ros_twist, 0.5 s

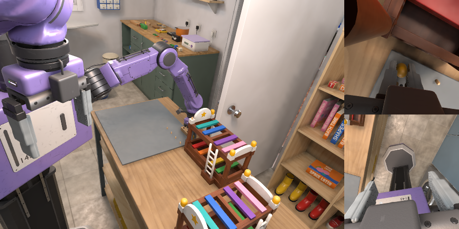R 348 -89 544, 0 0 -100, 0 -100 0, 94. L 321 672 32, 14 -4 -99, -24 -97 0, 20. Base. Camera 644 -273 793, -37 76 -54, 87 49 10

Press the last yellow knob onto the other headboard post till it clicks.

right_twist: {linear: {x: 0.000, y: 0.000, z: 0.000}, angular: {x: 0.00, y: 0.00, z: 0.00}}
right_gripper: {position: 0.094}
left_twist: {linear: {x: -0.079, y: -0.043, z: 0.119}, angular: {x: -0.01, y: 0.00, z: 0.63}}
left_gripper: {position: 0.010}
cmd_vel: {linear: {x: 0.000, y: 0.000}, angular: {z: 0.000}}
